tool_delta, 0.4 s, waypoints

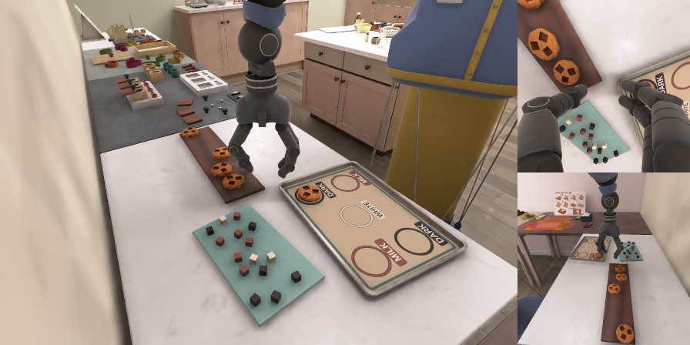R -1 366 542, 1 100 0, 100 -1 -5, 56, tips 0 -40 177, 15 39 178, -15 38 178. Camera 1219, -3 58 82, 100 5 0

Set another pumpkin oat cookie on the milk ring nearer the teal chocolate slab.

R519422508501500478501t500500500i500500500m500500500
